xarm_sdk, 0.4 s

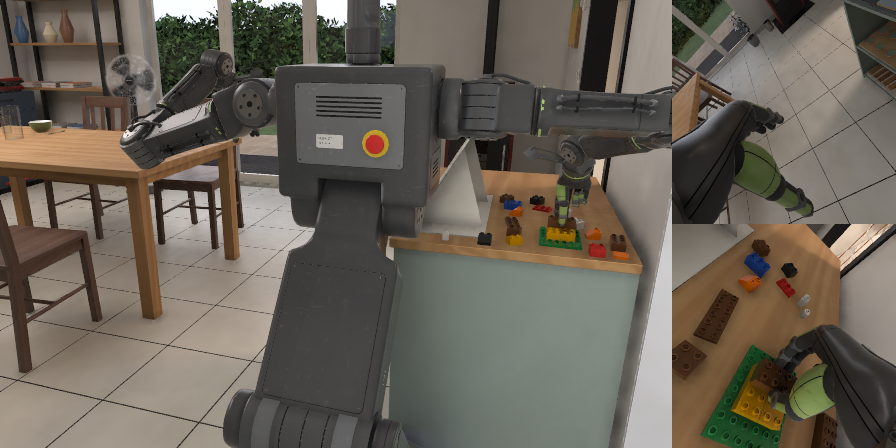R 411 -399 861, 1 0 -100, 100 -4 1, 26, tips 15 26 124, 24 66 125, 7 67 125, -10 43 56, -22 42 51. L 386 445 1028, 0 0 -100, -100 0 0, 96, tips 15 12 123, 21 -106 124, 4 -106 125, -13 -107 122, -28 -104 102. Base. Camera -982 -286 1265, 90 31 -31, 32 -95 0
right.set_servo_cartesian([411.4, -399.5, 860.7, 179.7, 0.1, 87.9])
right.set_gripper_position(229)
right.move_thumb(15.1, 25.7, 124.1)
right.move_index(23.8, 66.4, 125.2)
right.move_middle(6.8, 66.7, 124.9)
right.move_ring(-10.4, 43.3, 55.6)
right.move_little(-21.9, 41.5, 51.0)
left.set_servo_cartesian([386.4, 444.7, 1027.8, -180.0, -0.1, -90.0])
left.set_gripper_position(850)
left.move_thumb(15.0, 12.0, 123.1)
left.move_index(21.1, -105.6, 124.2)
left.move_middle(4.0, -106.2, 125.3)
left.move_ring(-12.6, -106.9, 121.5)
left.move_little(-28.2, -104.4, 102.2)
base.move(0.0, 0.0, 0.0)

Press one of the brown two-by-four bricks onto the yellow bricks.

right.set_servo_cartesian([408.3, -398.7, 849.1, 179.9, 0.0, 87.9])
right.set_gripper_position(92)
right.move_thumb(21.1, 66.2, 105.6)
right.move_index(20.9, 44.8, 117.2)
right.move_middle(5.3, 46.7, 115.8)
right.move_ring(-10.2, 42.8, 55.6)
right.move_little(-21.3, 41.1, 51.9)
left.set_servo_cartesian([386.3, 444.8, 1027.9, -180.1, -0.2, -90.0])
base.move(0.0, -0.1, 0.0)
